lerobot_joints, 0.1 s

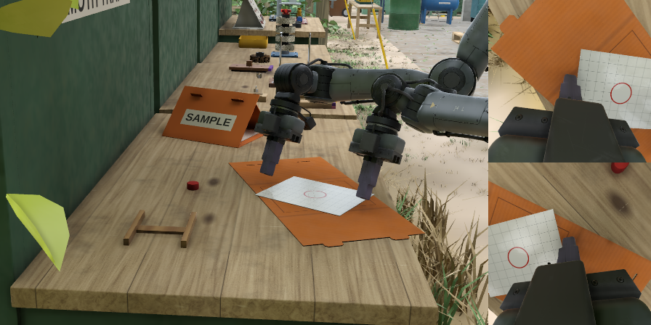R joints 25 -6 26 70 -50 -79 -22, 601 -221 37, 28 32 -91, 76 -65 0, 0. L joints 31 -5 -78 75 35 -104 87, 419 -70 36, 28 32 -91, 76 -65 0, 0. Torso joints 485. Base. Camera 724 1222 489, -5 -96 -29, -100 4 2
{"right_j1.pos": 25.2, "right_j2.pos": -5.9, "right_j3.pos": 25.7, "right_j4.pos": 70.3, "right_j5.pos": -50.3, "right_j6.pos": -79.3, "right_j7.pos": -21.6, "right_grip.pos": 0, "left_j1.pos": 31.0, "left_j2.pos": -5.4, "left_j3.pos": -77.7, "left_j4.pos": 75.1, "left_j5.pos": 34.9, "left_j6.pos": -104.1, "left_j7.pos": 86.6, "left_grip.pos": 0, "t1.pos": 484.6, "forward.pos": 0.0, "left.pos": 0.0, "turn_left.pos": 0.0}

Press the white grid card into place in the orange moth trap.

{"right_j1.pos": 22.6, "right_j2.pos": -7.0, "right_j3.pos": 25.5, "right_j4.pos": 76.0, "right_j5.pos": -48.0, "right_j6.pos": -80.2, "right_j7.pos": -17.8, "right_grip.pos": 0, "left_j1.pos": 30.9, "left_j2.pos": -2.6, "left_j3.pos": -76.9, "left_j4.pos": 79.4, "left_j5.pos": 32.8, "left_j6.pos": -102.9, "left_j7.pos": 82.1, "left_grip.pos": 0, "t1.pos": 484.5, "forward.pos": 0.0, "left.pos": 0.0, "turn_left.pos": 0.0}
